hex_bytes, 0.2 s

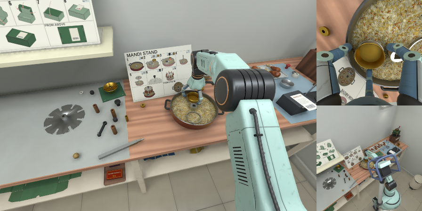R 210 591 609, 9 99 7, -67 11 -74, 91, tips 0 -54 146, 47 27 146, -46 27 146. Base. Head -1 48. Camera 656, 0 74 67, 100 0 0

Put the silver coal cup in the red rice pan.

8487C4740801806846588800800800800800800800800800800800800800800
